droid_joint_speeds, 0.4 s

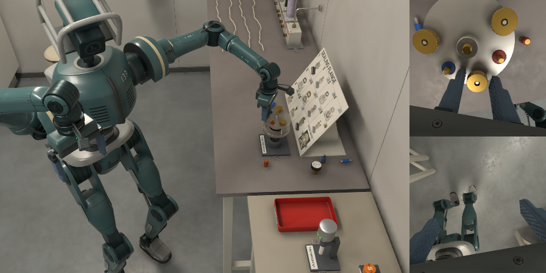R joints -16 139 41 91 -42 101 -148, 388 -278 543, 0 0 -100, 0 -100 0, 110. L joints 31 86 -39 94 -94 82 24, 377 525 177, 0 0 -100, 31 -95 0, 33. Torso joints 436. Base. Camera 1142 -597 1337, -51 51 -69, 73 69 -3

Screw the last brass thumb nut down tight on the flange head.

[0.00, 0.00, 0.00, 0.00, 0.00, 0.00, 0.00, 0.00, -0.04, 0.02, 0.02, 0.01, 0.01, -0.03, 2.09, 0.70, 0.000, 0.000, 0.000, 0.000]
